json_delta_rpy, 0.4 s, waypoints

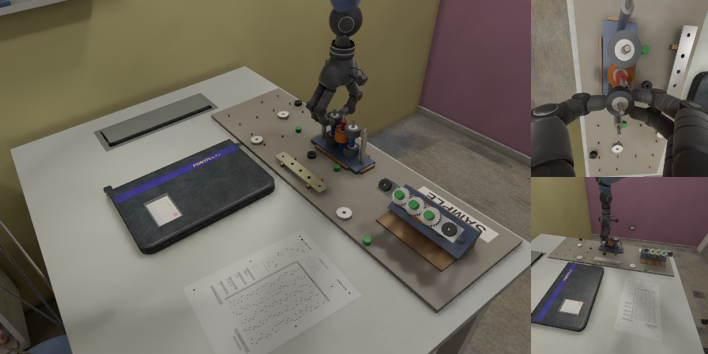R 703 -721 106, -6 5 -100, -76 64 8, 32, tips 0 -29 159, 15 26 160, -15 25 160. Base. Camera -230 -836 705, 72 25 -65, 27 -96 -7

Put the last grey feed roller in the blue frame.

{"arm": {"position": {"x": 0.2, "y": -0.1, "z": 2.1}, "rotation": {"roll": -0.1, "pitch": -0.2, "yaw": 0.0}, "grip": 0.12, "thumb": {"thumb_x": 0.0, "thumb_y": 2.0, "thumb_z": -1.0}, "index": {"index_x": 0.0, "index_y": -2.0, "index_z": -0.5}, "middle": {"middle_x": 0.0, "middle_y": -2.1, "middle_z": -0.7}}}
